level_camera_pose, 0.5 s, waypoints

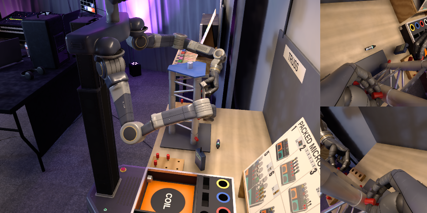R 176 627 1070, -41 52 75, 91 26 32, 8, tips 14 35 124, 23 57 125, 6 58 125, -10 42 56, -22 41 51. L 217 630 1274, -84 38 -39, -53 -71 47, 8, tips 15 -34 124, 23 -57 125, 6 -56 126, -10 -43 56, -22 -42 51. Base. Camera 861, -1 49 87, 100 2 0
R544657518459552575591526532008t500500500i500500500m500500500r500500500l500500500 L554657568416538461447429547008t500500500i500500500m500500500r500500500l500500500 B500500500

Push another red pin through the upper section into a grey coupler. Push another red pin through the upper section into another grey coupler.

R544657518459552575591526532014t500495500i500504500m500504500l501499501 L554657568416538461447429547014t500504500i500496500m500496500
